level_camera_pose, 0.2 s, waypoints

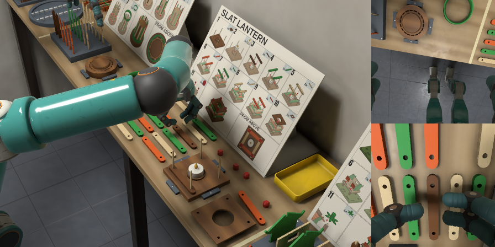R -19 916 1108, 0 100 0, 83 0 55, 19, tips 0 -19 129, 12 18 131, -12 17 131. L -283 690 1327, 0 100 0, 63 0 -77, 126, tips 0 75 145, 12 -74 147, -12 -74 147. Base. Camera 953, 0 64 77, 100 0 0
R495729527500600500583500555019t500500500i500500500m500500500 L429673582500600500563500423126t500500500i500500500m500500500 B500500500

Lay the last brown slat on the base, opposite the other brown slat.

R495729527500600500585500553019i500499500m500499500
